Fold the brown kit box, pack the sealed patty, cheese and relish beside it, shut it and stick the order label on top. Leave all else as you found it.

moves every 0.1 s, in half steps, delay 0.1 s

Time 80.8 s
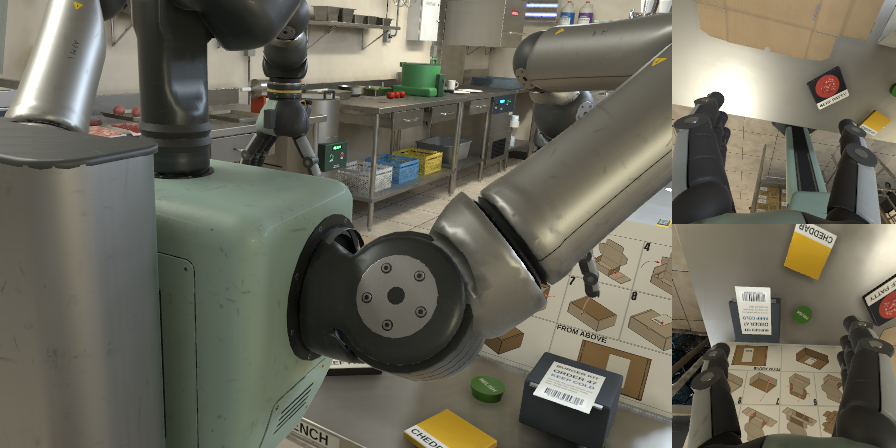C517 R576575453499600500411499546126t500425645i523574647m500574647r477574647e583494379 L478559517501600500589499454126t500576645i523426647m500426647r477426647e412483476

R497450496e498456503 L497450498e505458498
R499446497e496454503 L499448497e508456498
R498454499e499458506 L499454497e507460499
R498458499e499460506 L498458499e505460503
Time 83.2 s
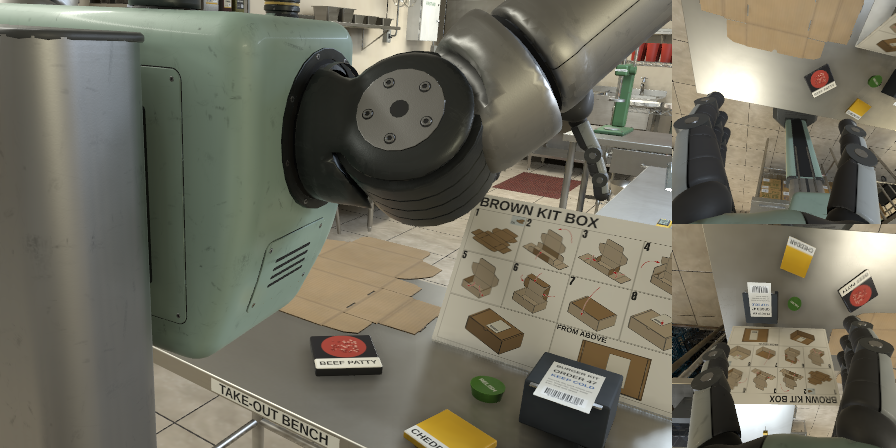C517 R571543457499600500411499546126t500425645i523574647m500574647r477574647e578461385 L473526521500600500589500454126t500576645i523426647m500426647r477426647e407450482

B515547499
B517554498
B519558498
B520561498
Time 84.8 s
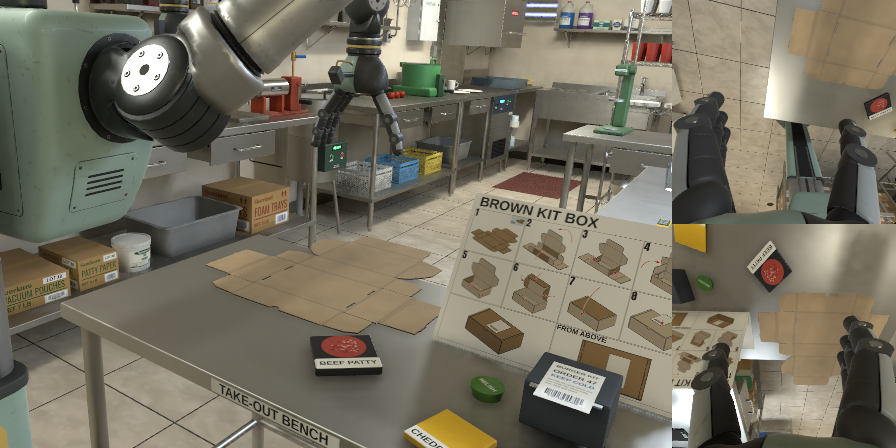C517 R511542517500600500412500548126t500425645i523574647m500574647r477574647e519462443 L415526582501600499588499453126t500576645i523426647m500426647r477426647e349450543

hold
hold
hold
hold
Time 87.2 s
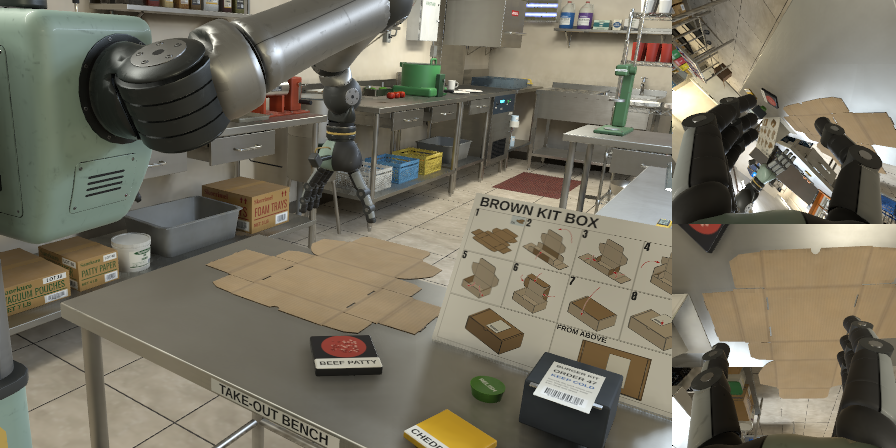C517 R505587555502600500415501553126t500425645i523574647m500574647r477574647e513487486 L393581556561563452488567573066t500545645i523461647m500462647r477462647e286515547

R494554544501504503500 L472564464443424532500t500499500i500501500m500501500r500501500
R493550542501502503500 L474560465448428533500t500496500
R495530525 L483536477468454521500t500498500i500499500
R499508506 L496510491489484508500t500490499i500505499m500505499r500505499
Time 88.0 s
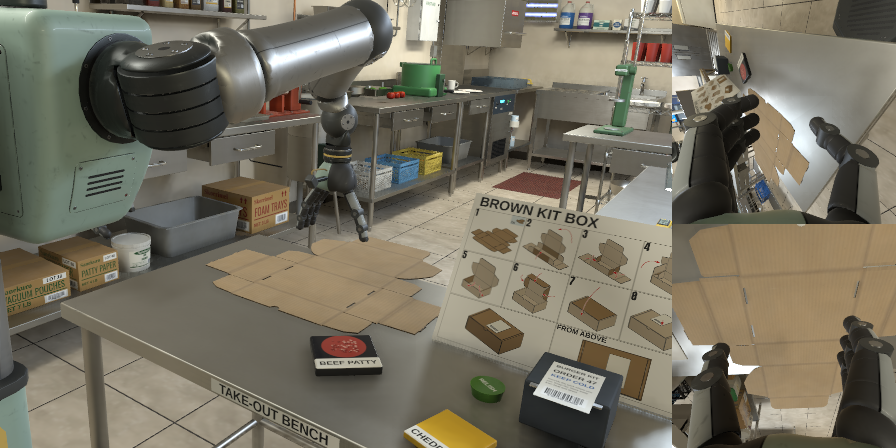C517 R504597564500600500416500555126t500425645i523574647m500574647r477574647e508496495 L388593550569562462446579529059t500540645i523463646m500463647r477463647e278519537

R500496496 L499496497
R501494494 L500496496
L500496496
hold
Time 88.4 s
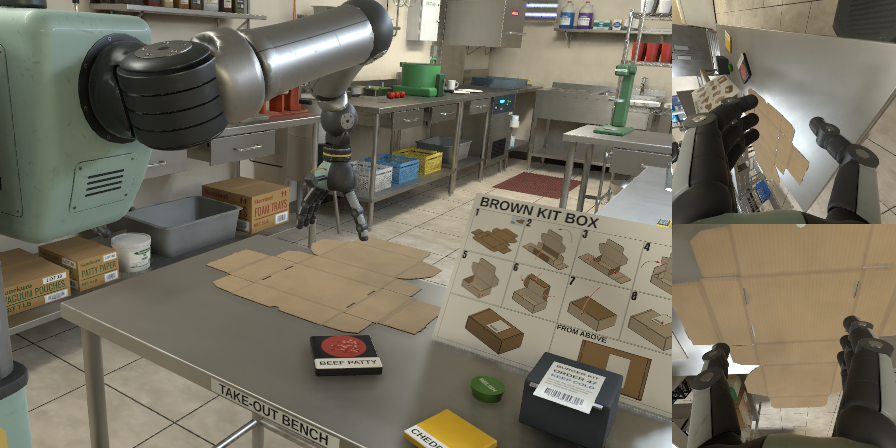C517 R504597564500600500416500555126t500425645i523574647m500574647r477574647e509496495 L388593550569562462446579529059t500540645i523463646m500463647r477463647e278519537

hold
hold
R500544500500502500500
R498588503
R500608504e491582525
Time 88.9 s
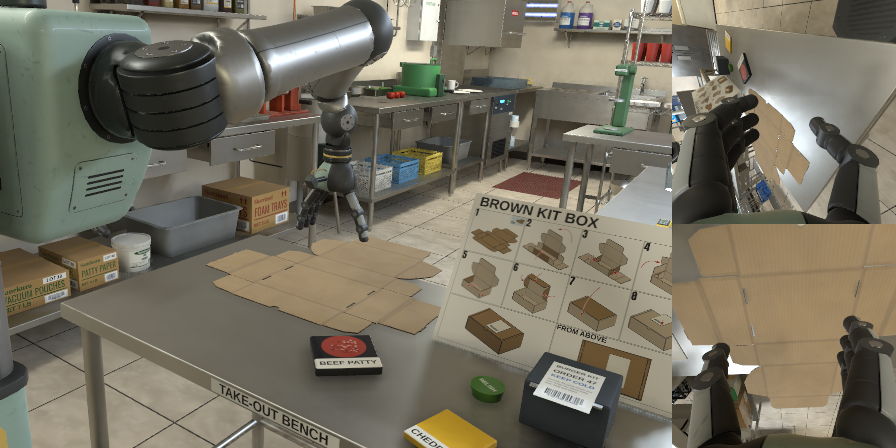C517 R504603564500600500417500556126t500425645i523574647m500574647r477574647e508502497 L387593550569562462446579529059t500540645i523463646m500463647r477463647e278519537

R500602504e488582521
R499590502502502501500e486568517
R499574502
R500554500
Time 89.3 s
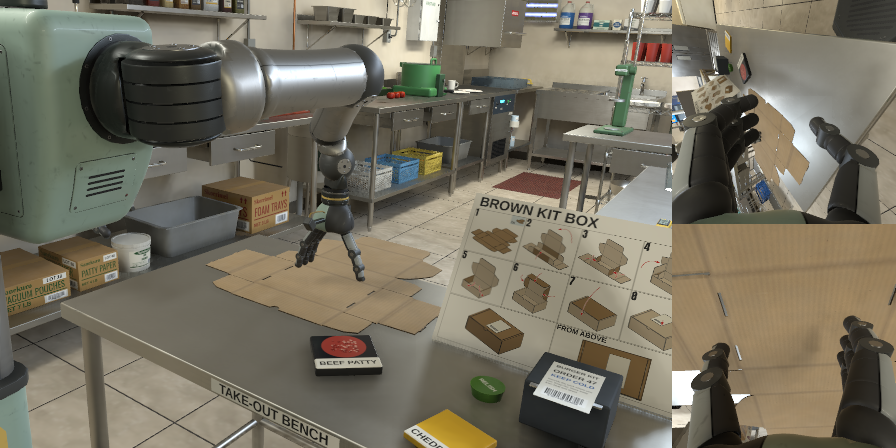C517 R504625565500600500417500556126t500425645i523574647m500574647r477574647e505517501 L388593550569562462446579529059t500540645i523463646m500463647r477463647e278519537

R497540496
R483520493 L501502498
R468506487500498500500 L501504498
R451508482500496500500 L501504498
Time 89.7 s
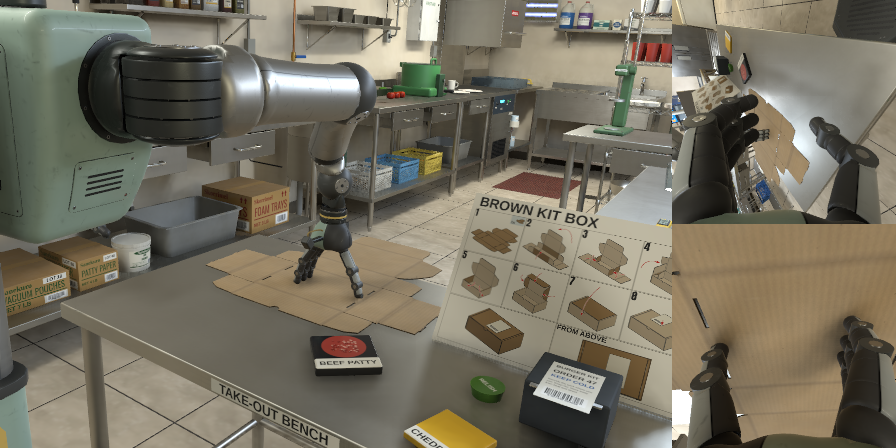C517 R502631565500600500417500556126t500423644i523574647m500574647r477574647e505520501 L388593550569562462446579529059t500540645i523463646m500463647r477463647e278519537

R439508478500496500500 L498504499
R428506474499496502500t500503501 L498504499
R424506472497496501500t500504502 L498504499
R422506471498494499500t500505502 L500504500
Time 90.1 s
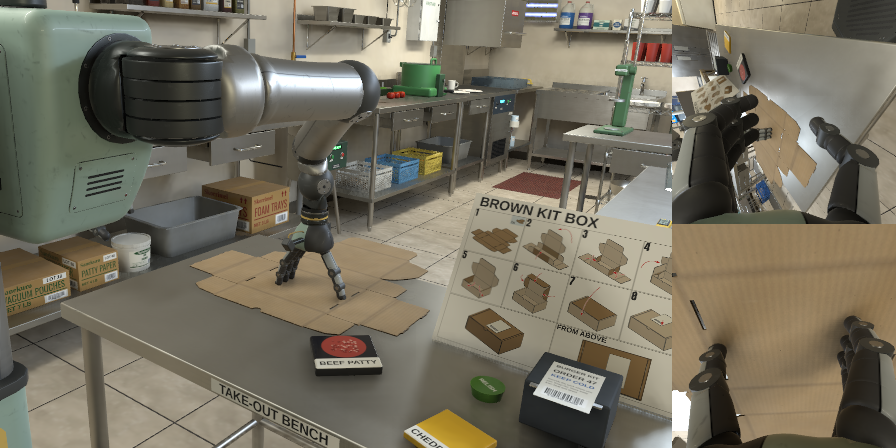C517 R490631562500600501416499554126t500421643i523574646m500574647r477574647e505519501 L387595550569562462446579529059t500540645i523463646m500463647r477463647e278520537

R422506471t500506503 L500504500
R424506472497494501500e480504516 L498504499
R424506472497494501500t500506503e476504519 L498504499
R424506472499494502500t500507503e477502517 L498504499
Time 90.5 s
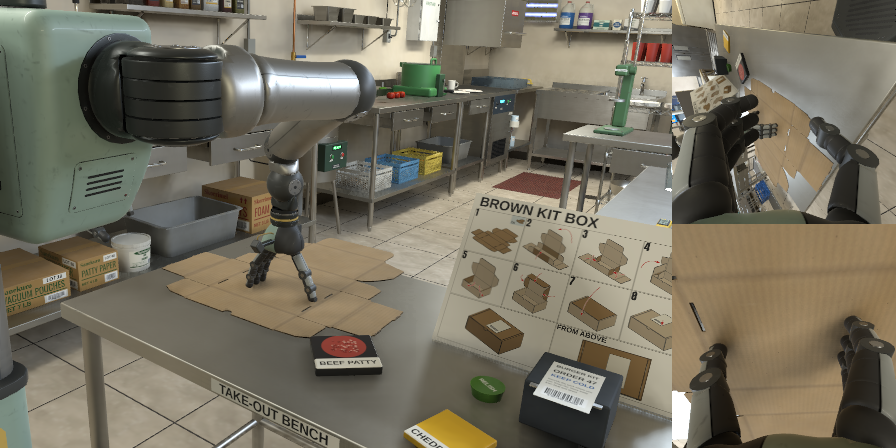C517 R474631557500600501414500551126t500422644i523574646m500574646r477574647e502519503 L387596551569562462446579529059t500540645i523463646m500463647r477463647e278520537

R422508471 L499504497
R426508473500496500500 L499506497
R432506474497494501500t500507503 L500506500500498500500
R444506478t500508503 L500504500
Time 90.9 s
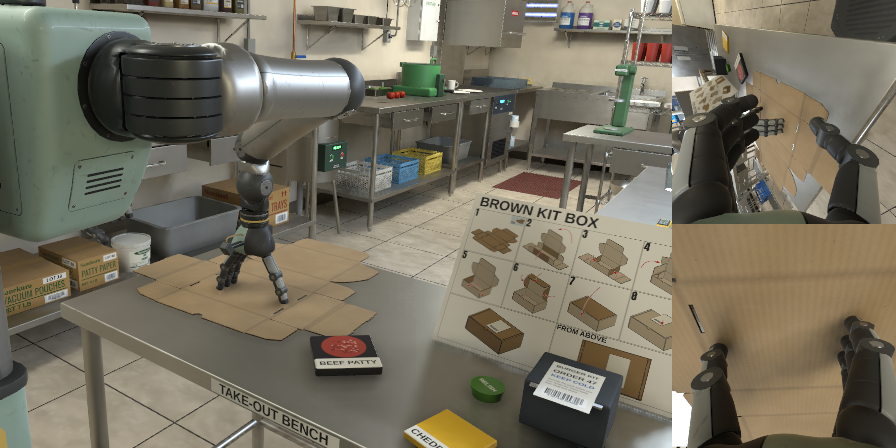C517 R459631553501600501413500549126t500423644i523574646m500574646r477574647e498519506 L387597551569562462446579529059t500540645i523463646m500463647r477463647e278519538

R455508482499496502500i500499501 L498504499
R473508487
hold
hold
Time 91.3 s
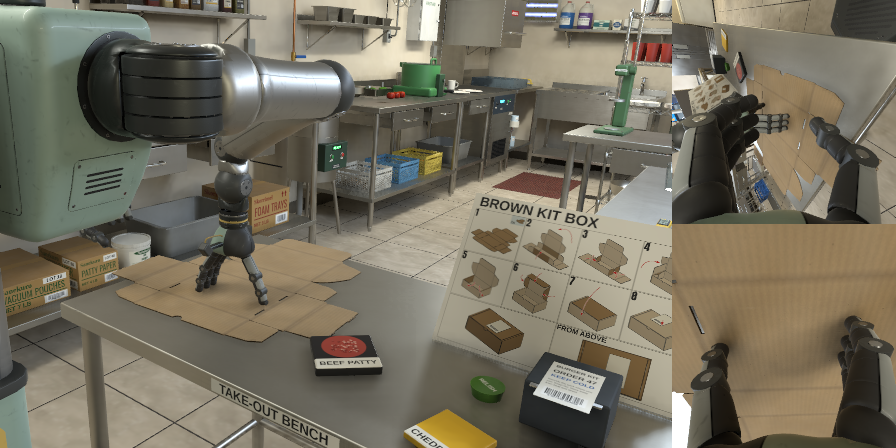C517 R452631551500600501412500547126t500424645i523575647m500574646r477574646e495520507 L386598551569562463446579529059t500540645i523463646m500463647r477463647e278520538

Ri500498500
hold
R497500494t500507502 L503518504500502500500
R498488492t500508503m500499501 L505556516
R506482497500502500500 L505582523500504500500
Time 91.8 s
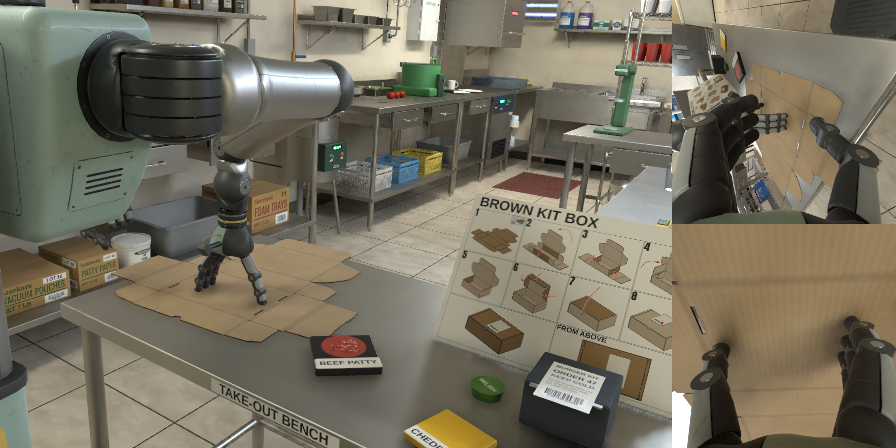C517 R451630550500600500412500547126t500428646i523573647m500574647r477574646e496519507 L387604553569562462446579529059t500540645i523463646m500463647r477463647e281520541

R517484503500506500500t500501501i500501500 L505588523500504500500
R521494503500506500500t500496499m500500499 L507574516
R518508501500504500500t500494498m500500499 L512556502
R508520498 L514536492
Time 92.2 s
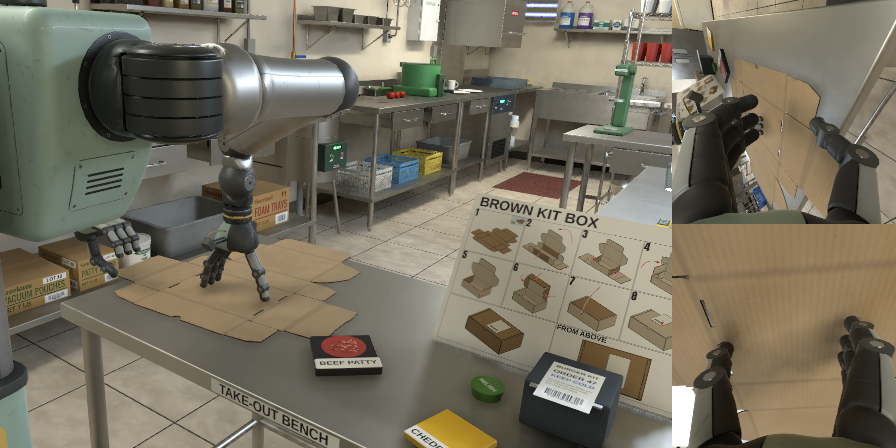C517 R455629552500600500414500550126t500427646i523574646m500573647r477574646e497519506 L388620557568561460447579530059t500540645i523463646m500463647r477463647e290525550

R502526497m500501500 L516522488
R501522498 L516512488
R502520497 L518504487
L516500493500500500500
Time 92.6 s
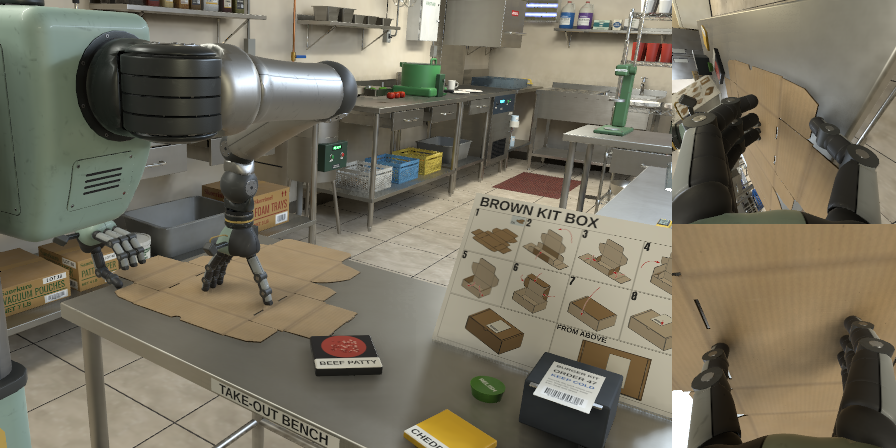C517 R455631552500600501414500550126t500424645i523574646m500574647r477574647e497520506 L392624554568562461446579530059t500539645i523463646m500463647r477463647e292527552

L509500496
hold
Lt500500501
Rt500501500
R502522497 L509498496
R502526497 L513498493
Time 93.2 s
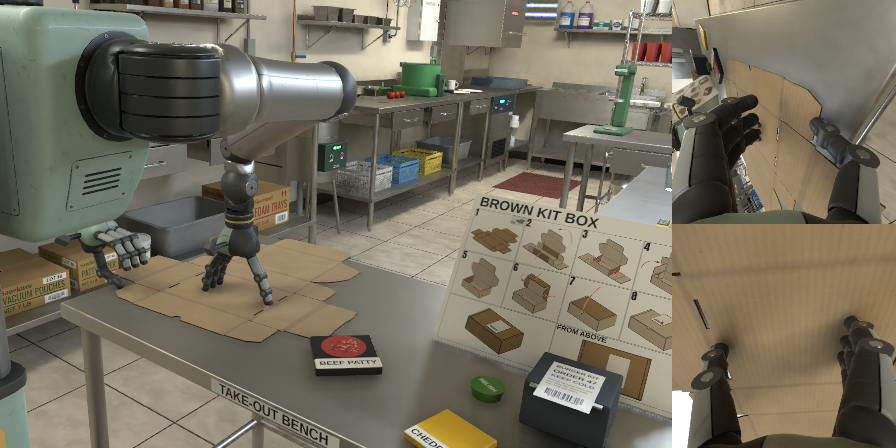C517 R455631552500600500414500550126t500423644i523574647m500574647r477574647e497521506 L392624554568562461446578531060t500540645i523463646m500463647r477463647e293527552

R503528495t500502501 L516490493501502498500t500499501
Rm500501499 L518478492502502501500t500498501e501488503
Rr500501500e491512504 L522464489503500504500e497482501
Rm500502500 L528450486503500506500t500492500
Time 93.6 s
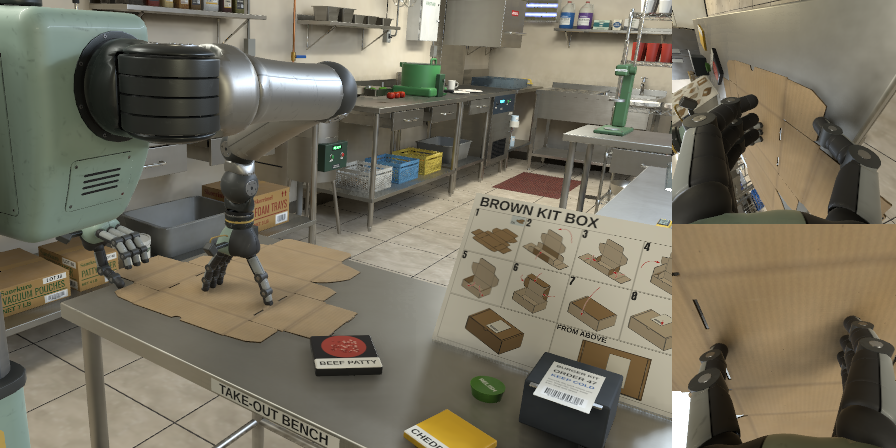C517 R455631552500600501414499550126t500423644i523574647m500573647r477574647e497520506 L393621554566565462444576532065t500546645i523463646m500463647r477463647e292525552

Rt500503502m500502500 L540444477505502507500t500490500
Rt500503502 L557446468507502508500t500487500
Rt500504502 L570460461506502510500t500486499
Rt500505502 L580480455506502510500t500485499
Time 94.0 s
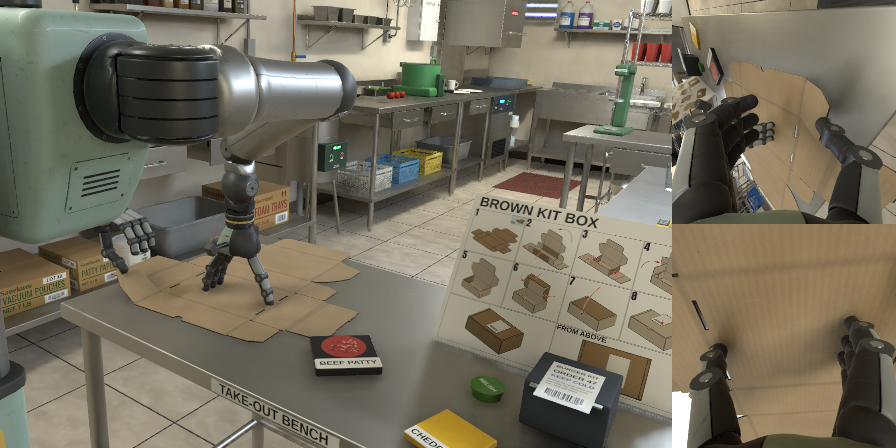C517 R455631552500600501413500550126t500422644i523574646m500575647r477574647e497520506 L400610550559573466436568536065t500545645i523463646m500463647r477463647e295520555

L587504450508502511500t500488499
Rt500506503i500499501 L580524455507500513500t500498501e595508555
Rm500499500 L567536462507500513500t500505502e599510548
Rt500506503m500499500 L555544467508500511500t500509503e593514538
